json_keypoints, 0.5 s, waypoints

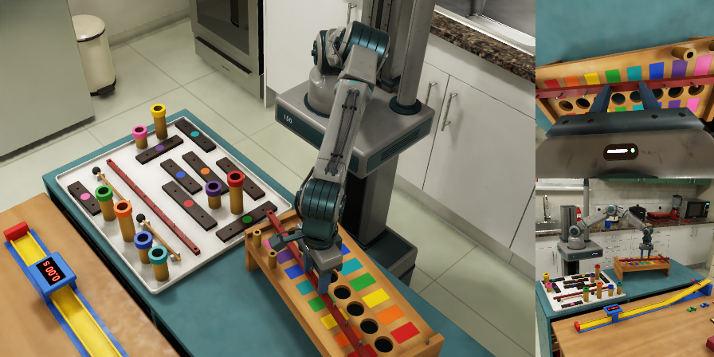R 548 425 181, 0 0 -100, -27 -96 0, 51. Base. Camera 1128 944 1181, -48 -55 -68, -75 66 0
{"arm": {"points": [547.9, 425.3, 301.2, 557.3, 459.3, 181.2, 538.1, 391.2, 181.3]}, "base": [0.0, 0.0, 0.000]}

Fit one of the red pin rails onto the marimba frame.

{"arm": {"points": [548.1, 426.3, 289.7, 556.1, 455.4, 169.6, 539.6, 397.0, 169.7]}, "base": [-0.1, 0.0, 0.000]}
